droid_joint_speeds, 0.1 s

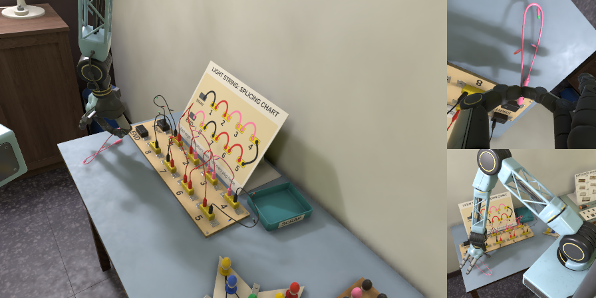R joints -4 59 17 117 66 -14 -150, 613 195 72, 18 7 -98, -10 99 5, 0, tips 0 -12 158, 30 113 166, 0 8 161, -30 118 163. Torso joints 703. Base. Camera -15 -559 751, 70 36 -61, 52 -85 9

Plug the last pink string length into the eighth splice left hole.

[0.00, 0.00, 0.00, 0.00, 0.00, 0.00, 0.00, 1.00, 0.000, 0.000, 0.000, 0.000, 0.000, 0.000, 0.000, 0.000, 0.000, 0.000, 0.000, 0.000, 0.000, 0.000, 0.000, 0.00]
